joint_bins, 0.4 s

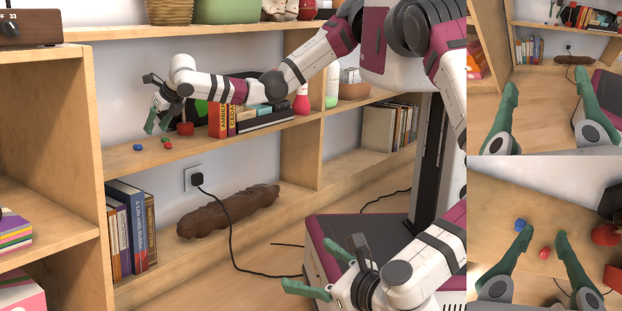R joints 49 0 55 -23 -82 -124, 635 -256 484, 42 -40 -82, -68 -73 0, 39. L joints -14 43 67 141 -76 82, 294 322 366, 57 -81 -12, -74 -57 36, 100. Torso joints 343. Camera 456 1081 814, -3 -95 -30, -100 3 0

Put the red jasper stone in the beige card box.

126 116 132 109 104 165 100 128 128 128 128 128 128 255 128
